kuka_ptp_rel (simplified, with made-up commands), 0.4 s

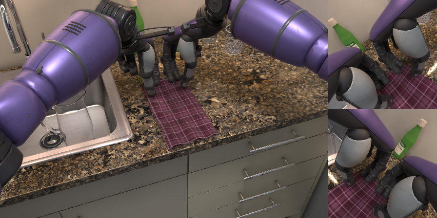R joints 63 0 -42 46 40 -66 9, 992 -13 32, -15 10 -98, 92 38 -10, 31, tips 26 54 218, 41 110 219, 11 111 219, -17 71 115, -37 68 105. L joints 68 14 -65 59 51 -62 33, 983 87 31, -12 -12 -98, -98 20 10, 30, tips 26 -54 217, 41 -110 220, 11 -111 219, -17 -70 116, -37 -68 104. Torso joints 588. Camera 113 202 713, 73 -13 -67, -21 -98 -4

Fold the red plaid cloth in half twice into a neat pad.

R: PTP_REL {A1 2.41, A2 -0.59, A3 -2.74, A4 -4.52, A5 3.25, A6 2.41, A7 -0.89}
R: GRIP(35.0)
L: PTP_REL {A1 0.56, A2 -1.15, A3 0.22, A4 -3.08, A5 0.73, A6 0.90, A7 -1.82}
L: GRIP(34.0)
L: SET_middle({middle_x -0.3, middle_y -1.1, middle_z 0.3})
